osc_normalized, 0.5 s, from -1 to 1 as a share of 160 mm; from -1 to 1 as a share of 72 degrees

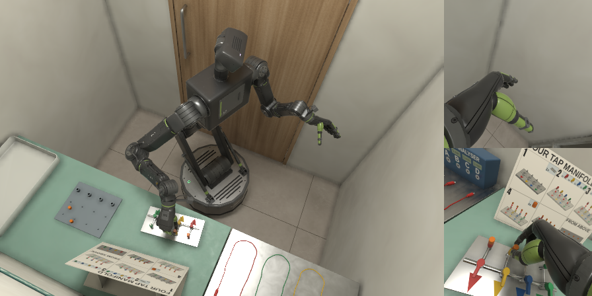R 339 -563 86, 23 6 -97, 47 -88 6, 2, tips 15 34 125, 16 59 125, 7 44 66, -10 42 59, -21 40 53. L 522 278 183, 82 -30 -49, -29 -95 9, 96, tips 15 12 123, 21 -106 124, 4 -106 125, -13 -107 122, -28 -104 102. Base. Camera 757 -723 1542, -35 36 -86, 68 73 3

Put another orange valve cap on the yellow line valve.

[0.002, 0.000, -0.034, 0.000, 0.000, 0.000, 1.00, -0.002, 0.012, 0.002, 0.001, -0.011, -0.001, 0.000, 0.006, -0.004, 0.000, 0.000, -0.007, 0.000, 0.000, 0.000, 0.000, 0.000, 0.000, 0.000, 0.000, 0.000, -1.00, 0.000, 0.000, 0.000, 0.000, 0.000, 0.000, 0.000, 0.000, 0.000, 0.000, 0.000, 0.000, 0.000, 0.000, 0.000, 0.000, 0.000, 0.000]
